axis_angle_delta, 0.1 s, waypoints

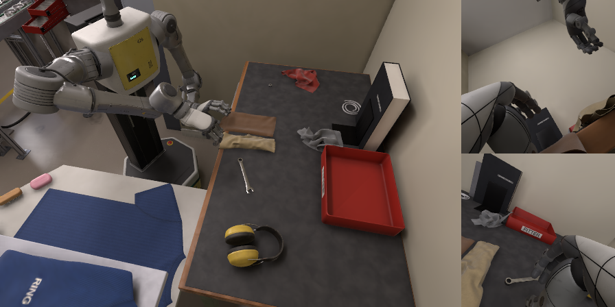R 641 -127 1073, 18 17 -97, 97 13 21, 26, tips 15 30 134, 25 72 135, 6 72 135, -11 72 131. L 539 81 944, 94 13 -31, -31 -4 -95, 79, tips 11 -4 134, 25 -98 136, 6 -99 135, -12 -99 131. Base. Camera 1083 -641 1820, -36 51 -78, 82 57 -1

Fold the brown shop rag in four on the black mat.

right position: 0.0 -0.1 0.0; rotation: 0.06 -0.24 -0.97 0.6; gripper: 2.6; thumb: 0.0 0.0 0.0; middle: 0.0 -0.1 0.0
left position: -0.1 0.2 -0.3; gripper: 7.0; thumb: 0.1 -0.4 0.0; index: 0.0 0.5 0.0; middle: 0.0 0.6 0.0; ring: 0.0 0.6 0.0
base: 0.0 0.0 0.0
